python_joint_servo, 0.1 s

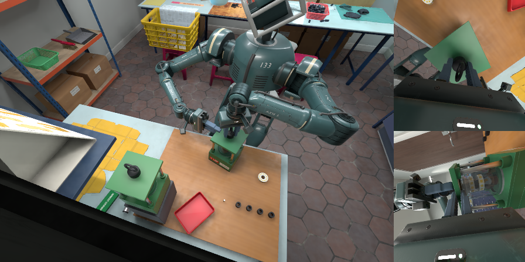R joints 62 43 -79 106 -17 31 -5, 415 35 194, -4 100 0, 0 0 -100, 9. L joints 103 31 -86 105 104 -98 -59, 413 91 221, 0 0 -100, 72 -69 0, 31. Torso joints 346. Base. Camera 823 243 816, -46 -37 -81, -61 79 -1
right.servo_j([1.087, 0.755, -1.376, 1.853, -0.296, 0.540, -0.088])
right.gripper.move(0.009)
left.servo_j([1.804, 0.543, -1.504, 1.830, 1.816, -1.703, -1.027])
left.gripper.move(0.031)
torso.move(0.346)
base.move(0.000, 0.000, 0.000)

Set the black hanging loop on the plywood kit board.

right.servo_j([1.090, 0.755, -1.382, 1.850, -0.301, 0.539, -0.086])
right.gripper.move(0.000)
left.gripper.move(0.020)
